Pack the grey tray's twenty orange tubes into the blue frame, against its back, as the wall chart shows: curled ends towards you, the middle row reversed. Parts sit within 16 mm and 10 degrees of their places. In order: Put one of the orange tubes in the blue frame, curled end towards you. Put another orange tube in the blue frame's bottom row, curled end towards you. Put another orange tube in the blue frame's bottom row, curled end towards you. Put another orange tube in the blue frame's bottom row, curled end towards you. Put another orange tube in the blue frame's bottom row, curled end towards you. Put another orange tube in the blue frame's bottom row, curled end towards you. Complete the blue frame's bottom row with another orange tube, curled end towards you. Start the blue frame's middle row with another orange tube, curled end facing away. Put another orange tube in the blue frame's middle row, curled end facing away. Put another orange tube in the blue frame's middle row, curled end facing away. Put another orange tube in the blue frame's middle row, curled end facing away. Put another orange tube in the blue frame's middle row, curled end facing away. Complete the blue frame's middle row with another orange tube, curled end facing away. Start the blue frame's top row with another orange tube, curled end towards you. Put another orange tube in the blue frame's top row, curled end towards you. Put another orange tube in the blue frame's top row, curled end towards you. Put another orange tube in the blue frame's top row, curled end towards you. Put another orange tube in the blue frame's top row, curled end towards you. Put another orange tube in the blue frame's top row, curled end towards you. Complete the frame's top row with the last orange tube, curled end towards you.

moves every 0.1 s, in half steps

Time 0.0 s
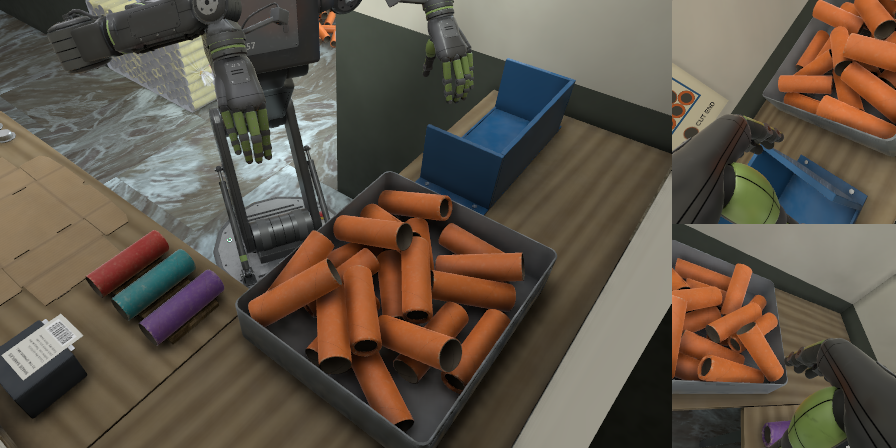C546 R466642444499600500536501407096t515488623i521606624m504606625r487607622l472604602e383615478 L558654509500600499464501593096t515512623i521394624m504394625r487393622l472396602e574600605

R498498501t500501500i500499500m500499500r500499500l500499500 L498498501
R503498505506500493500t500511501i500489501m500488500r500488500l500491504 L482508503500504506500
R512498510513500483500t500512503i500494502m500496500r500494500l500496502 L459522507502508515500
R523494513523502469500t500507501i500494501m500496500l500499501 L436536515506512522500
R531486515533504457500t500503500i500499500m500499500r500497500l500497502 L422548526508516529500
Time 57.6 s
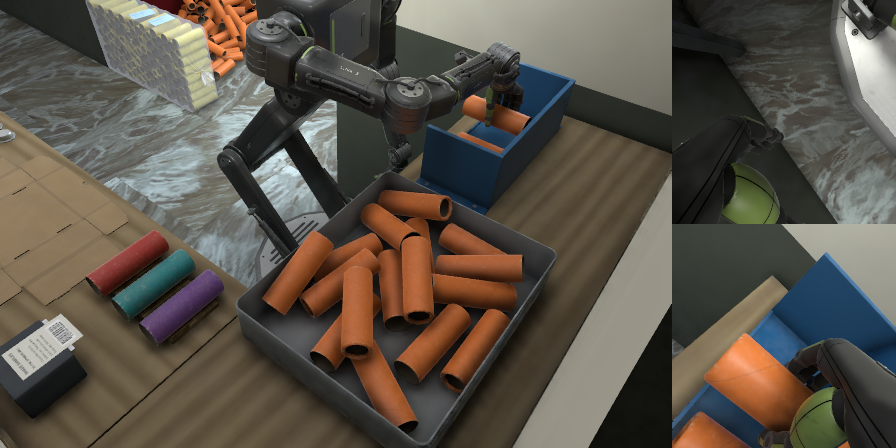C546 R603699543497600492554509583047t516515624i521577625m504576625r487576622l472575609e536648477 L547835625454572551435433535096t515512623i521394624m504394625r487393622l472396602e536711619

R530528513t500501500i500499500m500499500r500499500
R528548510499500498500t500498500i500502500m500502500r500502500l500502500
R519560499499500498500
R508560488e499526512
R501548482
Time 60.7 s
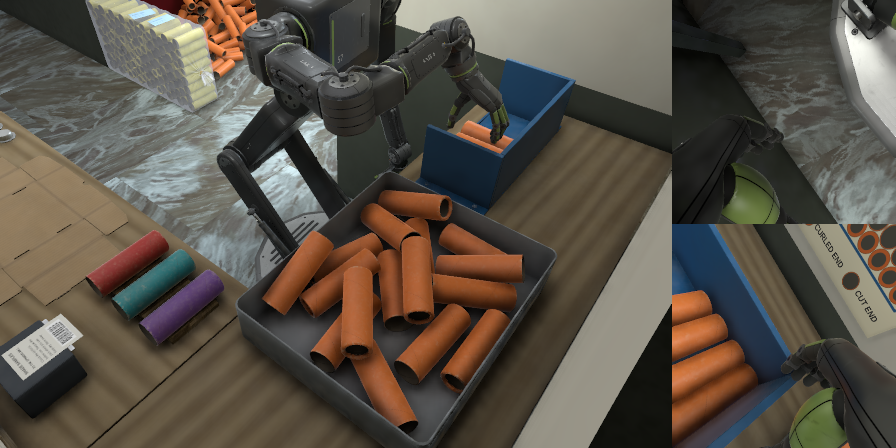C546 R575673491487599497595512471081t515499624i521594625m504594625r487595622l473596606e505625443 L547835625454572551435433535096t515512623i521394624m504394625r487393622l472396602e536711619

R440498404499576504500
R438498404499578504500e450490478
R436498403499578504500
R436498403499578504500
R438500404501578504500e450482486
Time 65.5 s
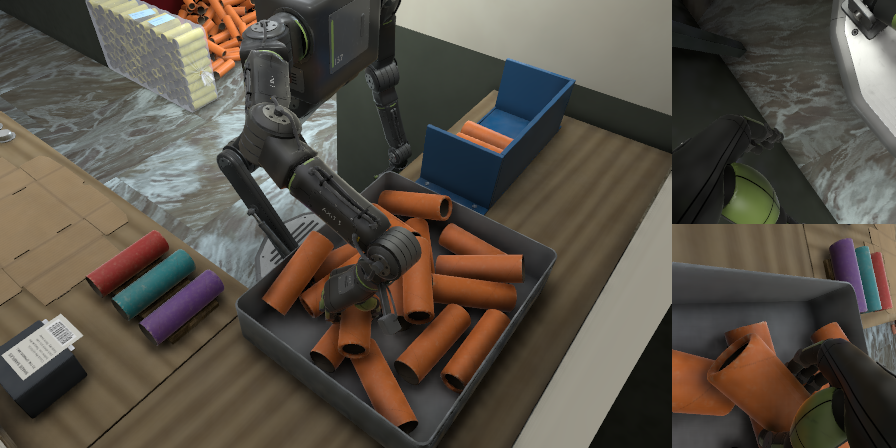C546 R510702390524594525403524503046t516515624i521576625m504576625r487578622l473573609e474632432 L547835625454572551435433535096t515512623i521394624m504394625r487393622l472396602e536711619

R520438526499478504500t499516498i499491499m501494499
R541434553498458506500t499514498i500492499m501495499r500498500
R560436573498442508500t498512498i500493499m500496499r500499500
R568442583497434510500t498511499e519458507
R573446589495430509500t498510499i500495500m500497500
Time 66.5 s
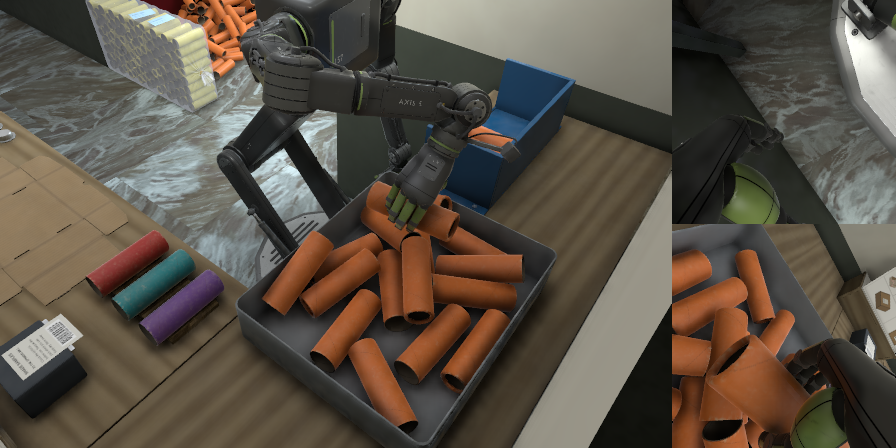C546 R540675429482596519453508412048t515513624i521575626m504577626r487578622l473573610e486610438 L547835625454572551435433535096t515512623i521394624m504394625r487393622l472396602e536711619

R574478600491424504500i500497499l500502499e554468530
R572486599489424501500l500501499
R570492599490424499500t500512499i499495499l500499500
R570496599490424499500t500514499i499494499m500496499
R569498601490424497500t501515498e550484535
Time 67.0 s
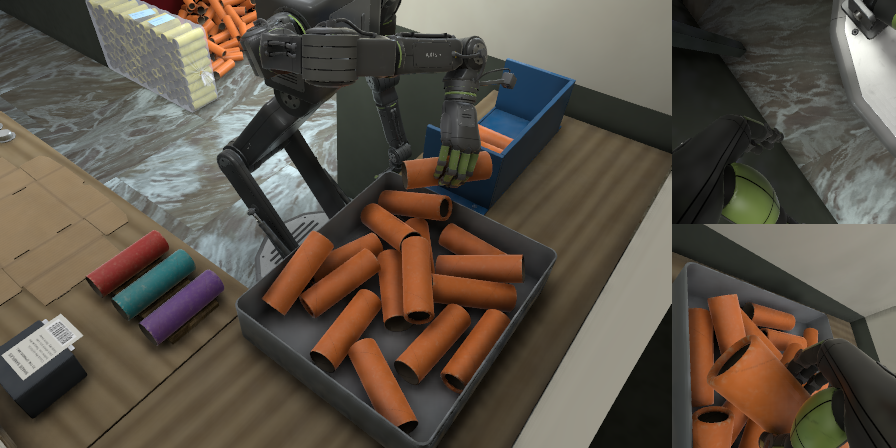C546 R560671455475596492524499403047t515513624i521575625m504576625r487578622l473573609e501605447 L547835625454572551435433535096t515512623i521394624m504394625r487393622l472396602e536711619

R568500598491424495500i500493499l500499500e544486535
R566498598493424494500t500513499e537492529
R565498595493424494500e534508520
R565498593494424492500t500511499i500494499e531512517
R565500593494424490500e525510515
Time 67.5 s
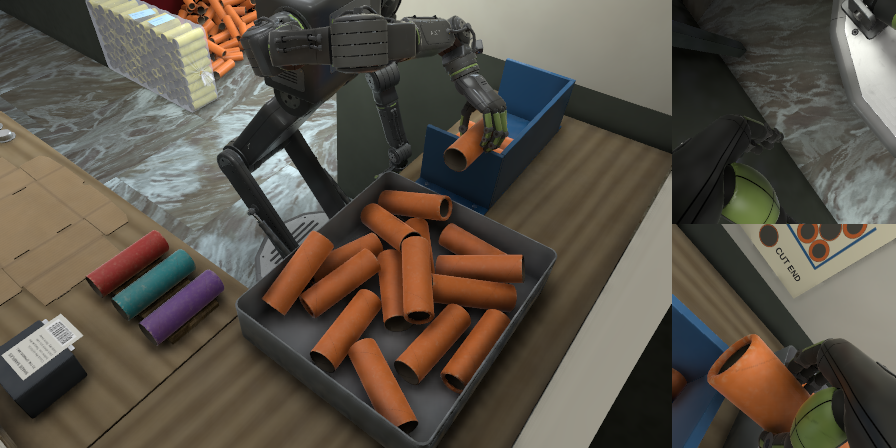C546 R579672481492596472582490444047t515514624i521575625m504576625r487578622l473573609e512604454 L547835625454572551435433536096t515512623i521394624m504394625r487393622l472396602e536711619

R565498593497424489500t500511499i500495500e521510514
R565498593497424489500t500510499e518514509
R564498589499424487500e517520505
R565498585501426488500m500497499e516524502
R561498577503430488500t499509499i500495499e517524505
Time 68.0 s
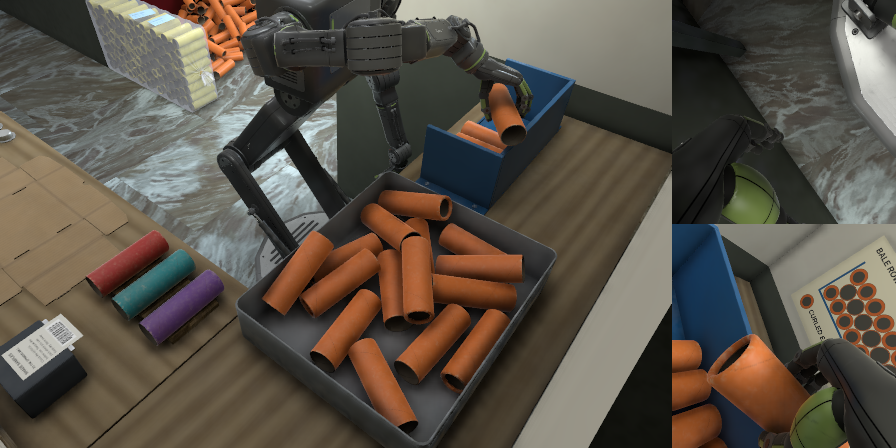C546 R598672507522594475597481513047t515514624i521576626m504577625r487578622l473573609e518607458 L547835625454572551435433536096t515512623i521394624m504394625r487393622l472396602e536711619

R555498570503436490500t499508499i500496499
R542496549502452492500
R529498531504470495500t500509499
R513498512504486495500t500512499i500494500
R502498501503496497500t500514498i500494499m500496499
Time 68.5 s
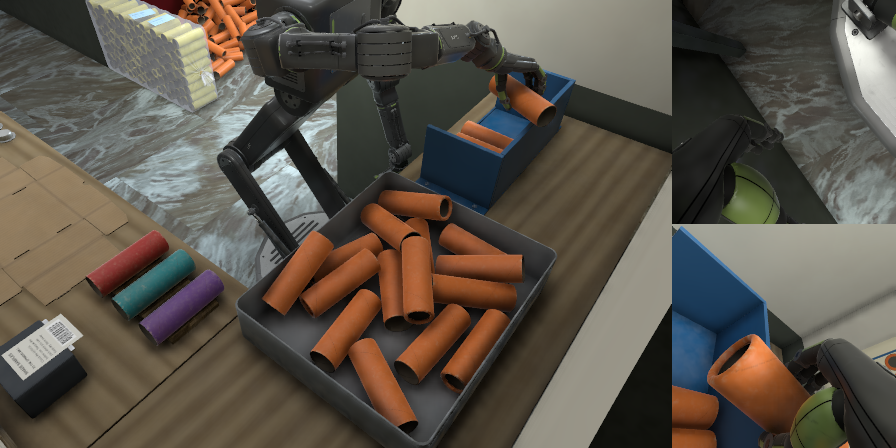C546 R609672521535593487584476549048t515513624i521575625m504577625r487578622l473573609e522611460 L548835625454572551435433536096t515512623i521394624m504394625r487393622l472396602e536711619

Ri500493499
Rt500512499i500494499
Rt500511499
hold
R497498497t500510499i500495499
R495498496
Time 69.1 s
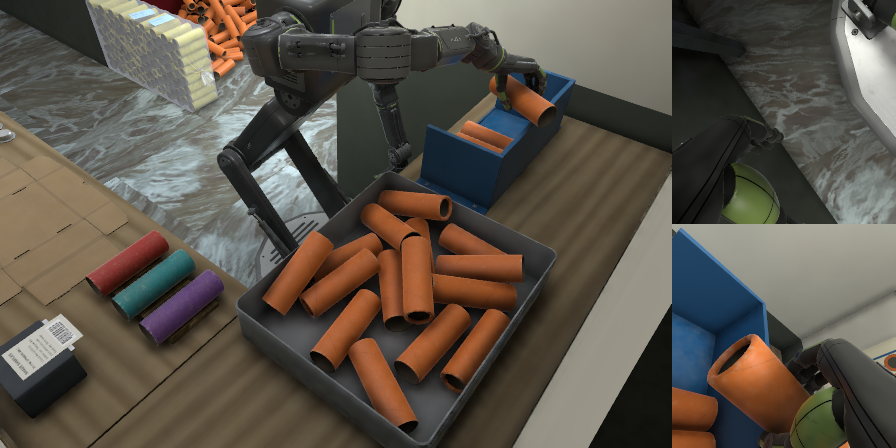C546 R609672521535593488584475549047t515513624i521575625m504576625r487578622l473573609e522612460 L547835625454572551435433535096t515512623i521394624m504394625r487393622l472396602e536711619

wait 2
Rt500511499
hold
B500500504
B502499515
B504498531
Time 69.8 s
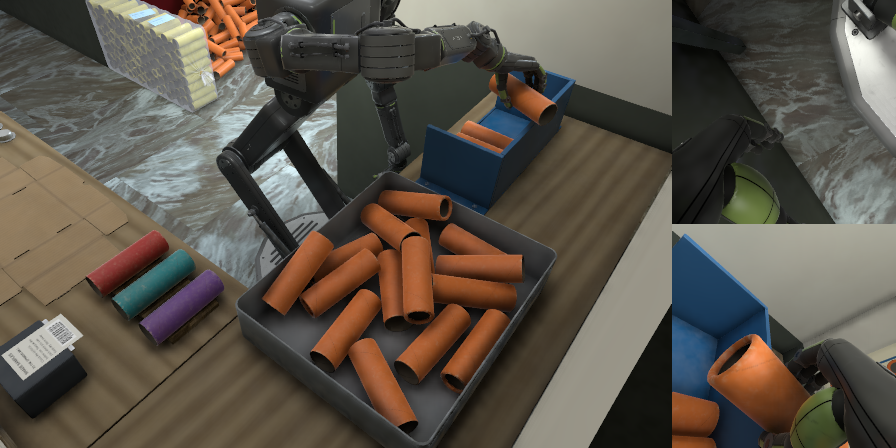C546 R610672524535593489582475551047t515513624i521575625m504576625r487578622l473573609e524612460 L546835626452572550434433534096t515512623i521394624m504394625r487393622l472396602e535711619

B505497547
B507496559
B508495565
B508495568
R499498498 B507496566
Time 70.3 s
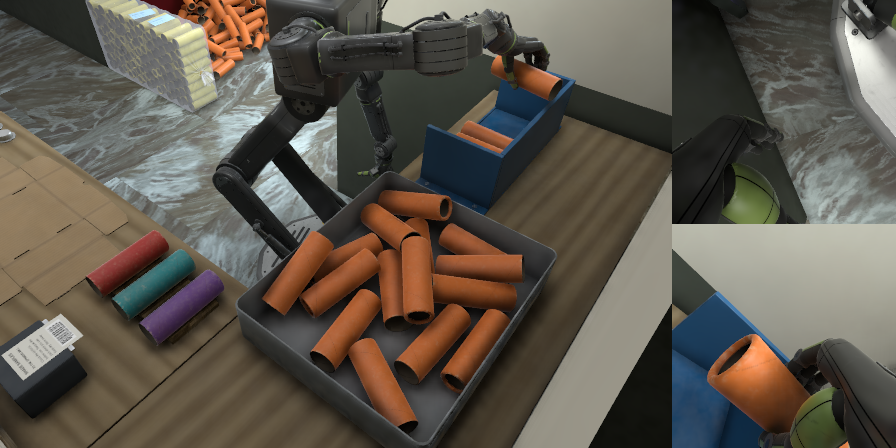C546 R618672549537593498568475569047t515513624i521575625m504576625r487578622l473573609e547612466 L531835633442572537428433517096t515512623i521394624m504394625r487393622l472396602e523711624

B507497560
B506497549
B504497535
B502499519
R495496496500500500500
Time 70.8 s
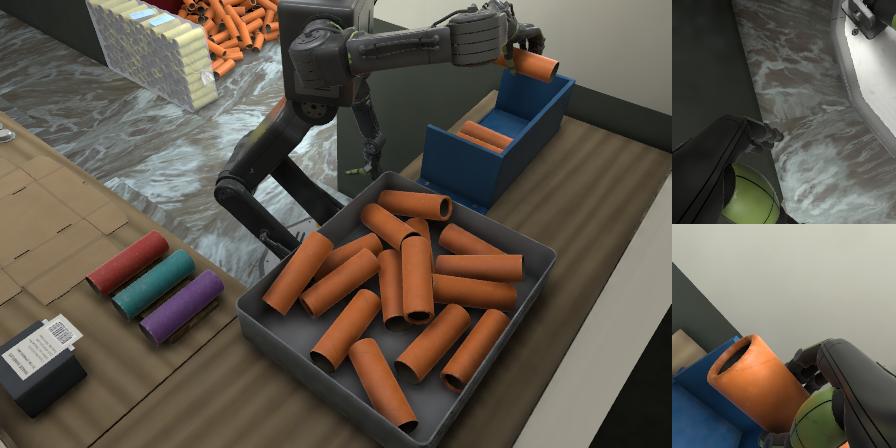C546 R620672564537593503558475578047t515513624i521575625m504576625r487578622l473573609e563612474 L522835636437572529426433507096t515512623i521394624m504394625r487393622l472396602e514711626

hold
R498498499
hold
hold
hold
hold
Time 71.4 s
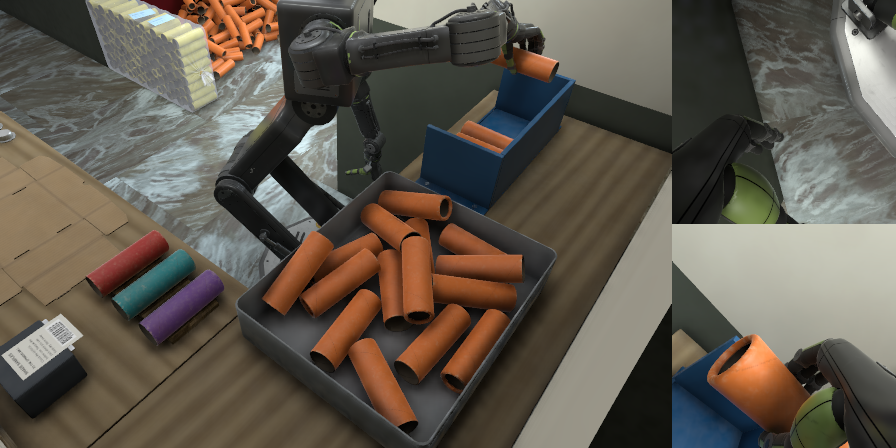C546 R619672564537593502558475577047t515513624i521575625m504576625r487578622l473573609e563611474 L522835636437572529426433507096t515512623i521394624m504394625r487393622l472396602e514711626

R501520498t500509500i499496500m500497500
R505544497t500503500i500499500m500499500r500499500
R507572496t500499500i500501500m500501500r500501500l500501500
R510590494t500498500i500501500m500502500r500502500l500502500
R512602495499500498500t500499500i500501500e513580506
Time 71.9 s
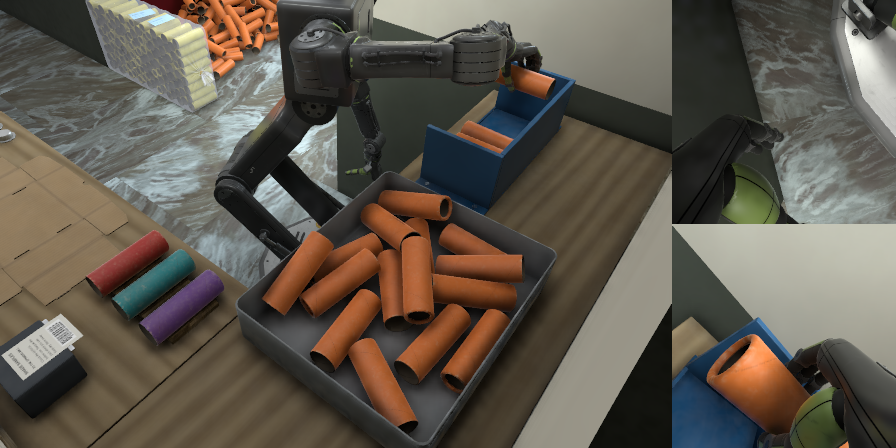C546 R621687564537593502558475577051t515511624i521577625m504578625r487579622l473574609e566624474 L522835636437572529426433507096t515512623i521394624m504394625r487393622l472396602e514711626

R512602495e511580511
R511594497e505576512
R512580495e501570511
R514564496e499554510
R514552496
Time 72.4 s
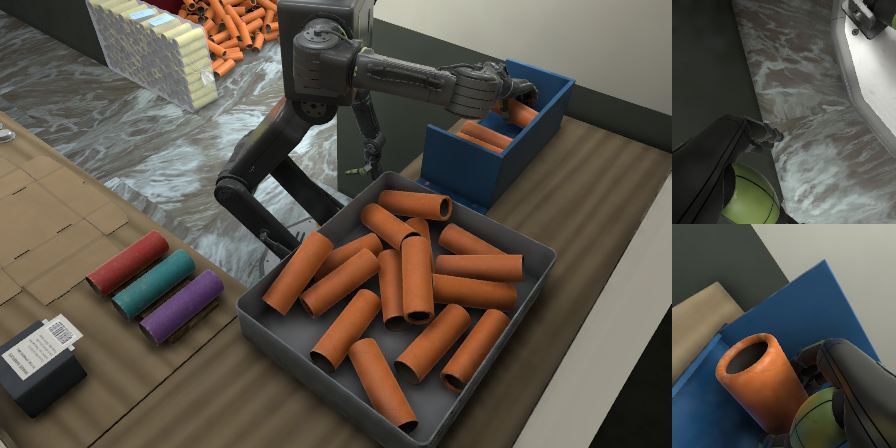C546 R625711563537593502558475578052t515511624i521577625m504579626r487580622l473575609e567642477 L522835636437572529426433507096t515512623i521394624m504394625r487393622l472396602e515711626

R511536499
R508522502t500495500i500507500m500506500r500506500l500509500
R504510501t500494500i500509500m500507500r500507500l500512501
R502504499t500496500
hold
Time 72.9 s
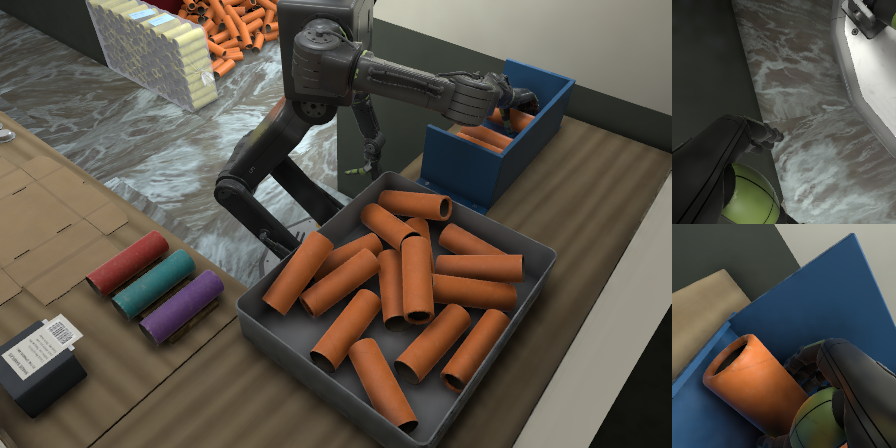C546 R627717564538593502558475578062t515508624i521585625m504585626r487586622l472587610e567647479 L522835636437572529426433507096t515512623i521394624m504394625r487393622l472396602e514711626

Rl500502499
Rt500497500
hold
R499500496l500501500
R495480496t500497500
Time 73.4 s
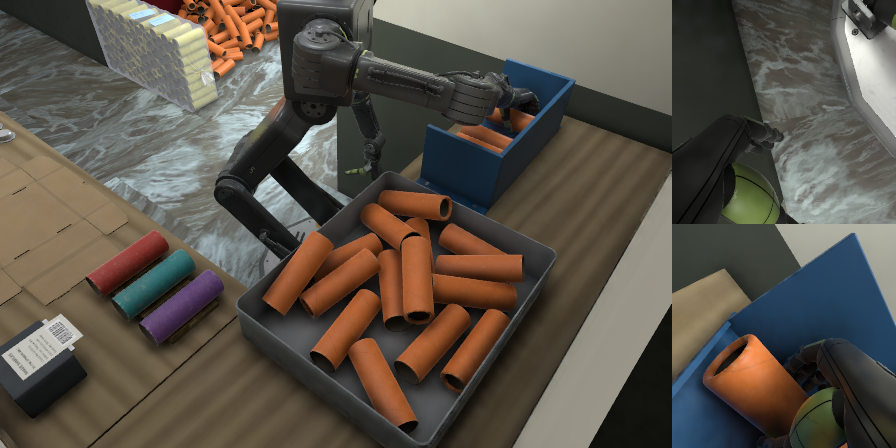C546 R627717564537593502558475578063t515508624i521586625m504586626r487587622l472589609e567647480 L522835636437572529426433507096t515512623i521394624m504394625r487393622l472396602e514711626

R490456493t500491500i500505500m500506500r500505500l500505499
R481434478501502498500t500494500i500506500m500507500r500506500l500505498
R472424459499504498500e490438454
R461418439498506499500
R453416422498506499500t500501500
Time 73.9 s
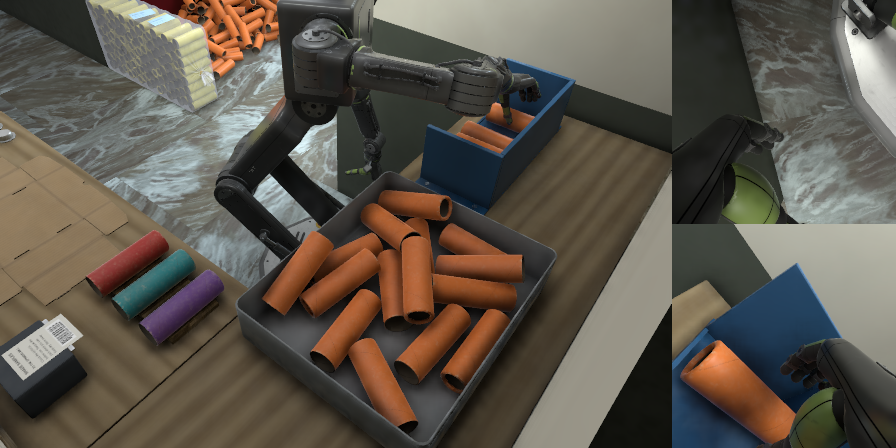C546 R622700555539592500560475576076t515501624i521592625m504592626r487592622l473591608e565634469 L522835636437572529426433507096t515512623i521394624m504394625r487393622l472396602e514711626

R451418416498506499500
R452420414498506499500e446430425
R448426411498508501500e435432421
R445436408498508501500e425444425
R445448401496508499500e414458422
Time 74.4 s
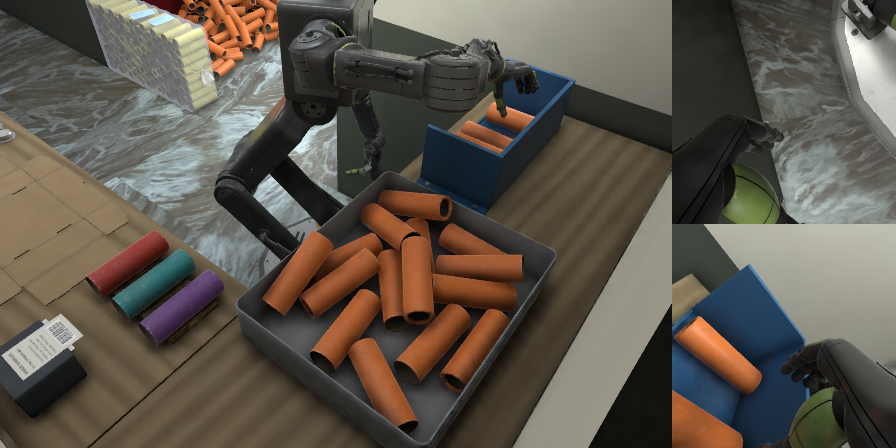C546 R609680531540592496564475573076t515502624i521592625m504593626r487592622l473591608e548618447 L522835636437572529426433507096t515512623i521394624m504394625r487393622l472396602e514711626

R442458394496508499500e401468422
R441470392496508501500e392482426
R440482390496510501500e384498432
R439494391498510501500e374512438
R440498390498508501500e363524447
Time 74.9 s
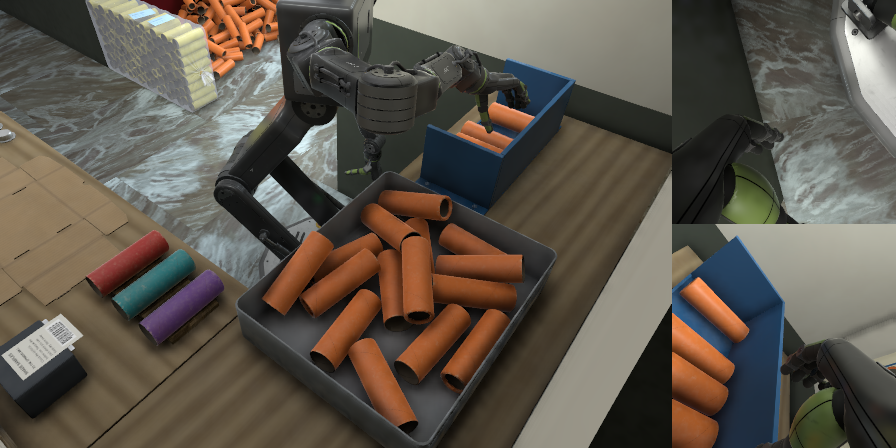C546 R593673502540591490570476568076t515502624i521592625m504593626r487592622l473591608e518615427 L522835636437572529426433507096t515512623i521394624m504394625r487393622l472396602e514711626

R440500390496508501500e355550455
R440500390496510499500
R440502390496510499500
R439502391496510501500
R440502390496510501500
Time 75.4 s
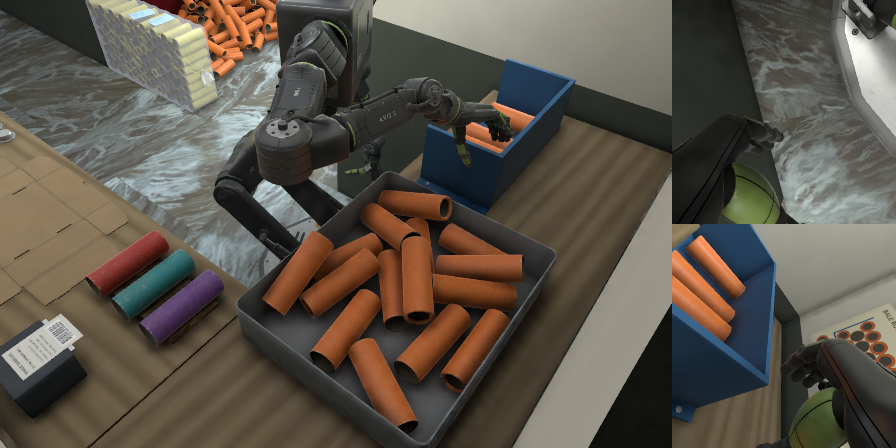C546 R577673472540590484575477562076t515502624i521592625m504593626r487592622l473591608e477635421 L522835636437572529426433507096t515512623i521394624m504394625r487393622l472396602e514711627

R442500390498508501500e385572538
R442502390498508501500e402556545
R442502390496510501500e414554548
R442502390496510501500e437548547
R443504391496510501500e449538542
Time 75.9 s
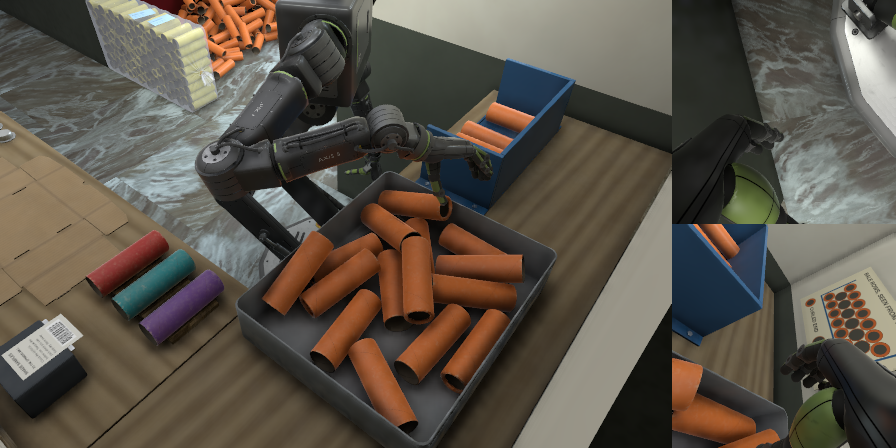C546 R560673442539589479580478556076t515502624i521592625m504593626r487592622l473591608e451652433 L522835636437572529426433507096t515512623i521394624m504394625r487393622l472396602e514711626

R443508391498510501500e459530536
R442510390498510501500e470526531
R445514393496508501500e479520523
R445520393496508501500e487516517
R444524395496510501500e492514512
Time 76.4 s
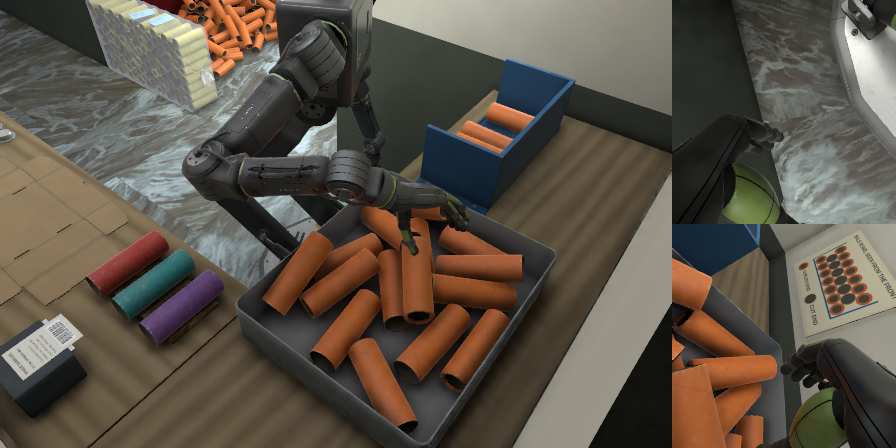C546 R544677411538589473584479550076t515502624i521592625m504593626r487592622l473591608e444659441 L522835636437572529426433507096t515512623i521394624m504394625r487393622l472396602e514711626

R446526397496510501500e496508507
R446530397498510501500e504508499
R446532397498510501500e512506493
R446532397496510501500e516502488
R448530398496510501500e522496481
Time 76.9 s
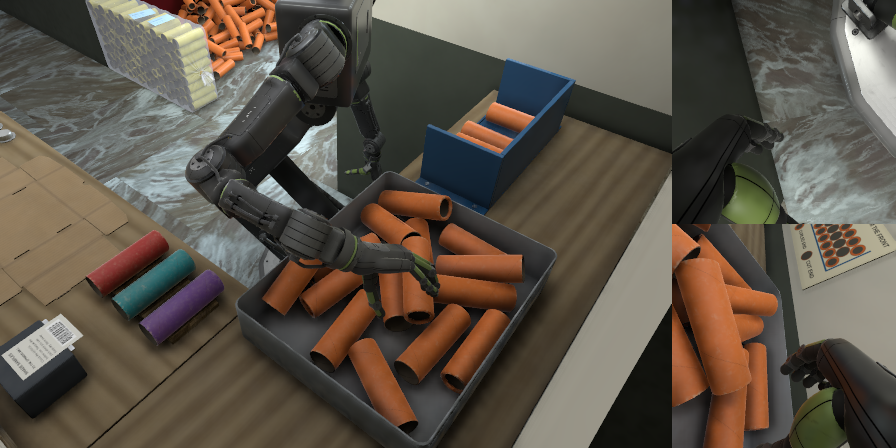C546 R529686382535588468588480543076t515502624i521592625m504593626r487592622l473591608e445661440 L522835636437572529426433507096t515512623i521394624m504394625r487393622l472396602e514711626

R450528405496508501500
R457524417496508501500
R468518437
R478512459498504501500
R491504479
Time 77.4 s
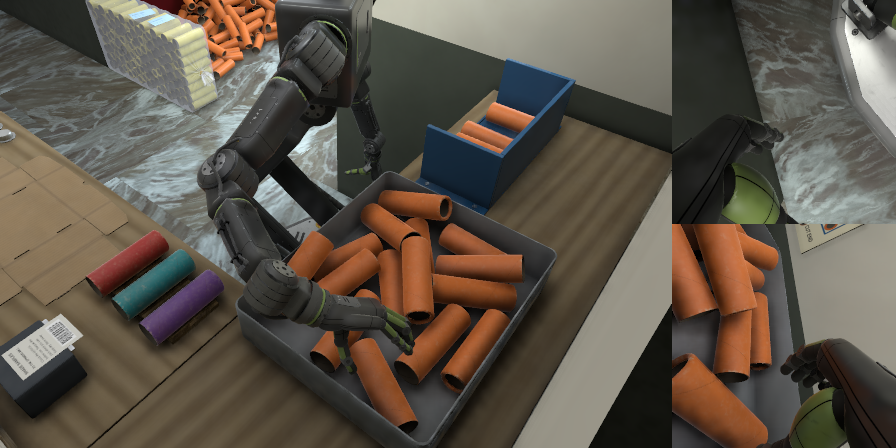C546 R518692362534587464590481538076t515502624i521592625m504593626r487592622l473591608e452659435 L522835636437572529426433507096t515512623i521394624m504394625r487393622l472396602e514711626

hold
hold
hold
hold
hold
R503498503
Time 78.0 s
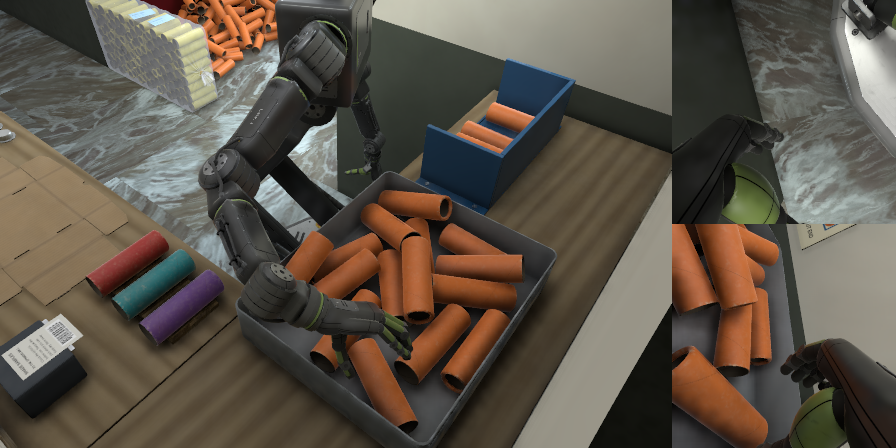C546 R517692361533587463591481538076t515502624i521592625m504593626r487592622l473591608e453659434 L522835636437572529426433507096t515512623i521394624m504394625r487393622l472396602e514711626

R505498505
hold
hold
R506500502503516503500t500502500i500497500m500498500r500498500l499501500
R508500502509534505500t500504500i500498500m500499499r500497500
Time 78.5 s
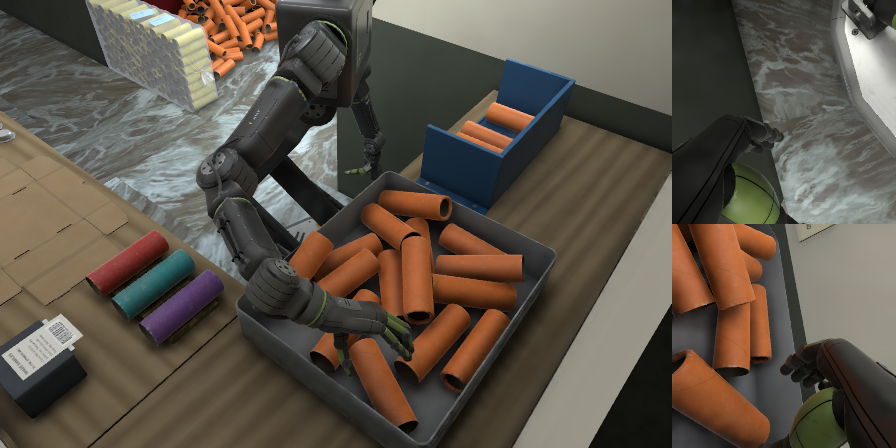C546 R518693361529588463594482530074t515502624i521591625m504592626r487592622l473591609e451659435 L522835636437572529426433507096t515512623i521394624m504394625r487393622l472396602e514711626

R508500502515552506500t501512500i500493500m500497499
R510500501519564507500t500504500i500497500m500499500e471484515
R512498501519570505500t500498500i500501500m500499501e478474506
R513496499520572503500i500503500e483466501
R513496499521572500500e498474493
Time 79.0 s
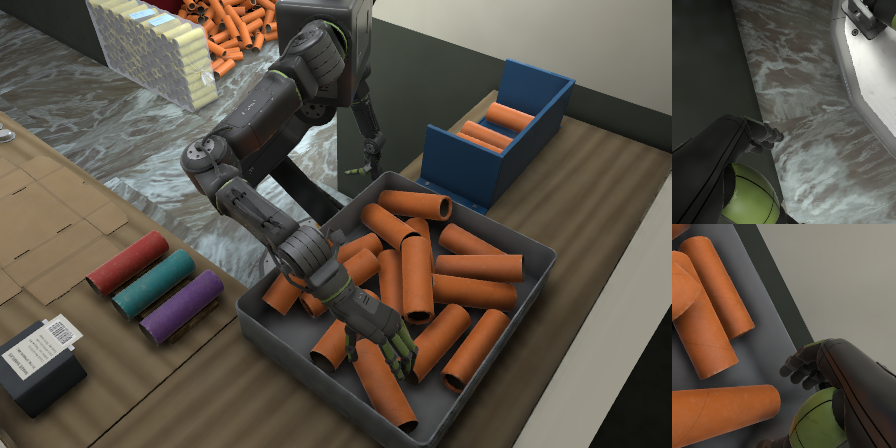C546 R519693361502595469594487467070t515505625i521589625m504590626r487590622l472592608e445653438 L522835636437572529426433507096t515512623i521394624m504394625r487393622l472396602e514711626

R511496499522574496500e507482490
R509496498522574494500e517488484
R509496498523576492500e521492483
R509496498520576489500e526492480
R507498498518576486500e526492482
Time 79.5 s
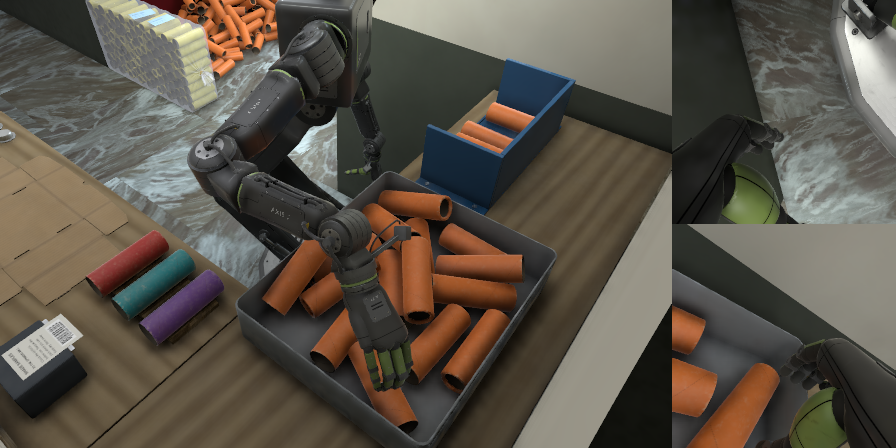C546 R521693361496599491549494413070t515504625i521589625m504590626r487590622l472592608e449650434 L522835636437572529426433507096t515512623i521394624m504394625r487393622l472396602e514711626

R504498499517576484500
R504498499514578481500
R504498501510576480500e525498486
R506498502508574479500
R505498504506574479500
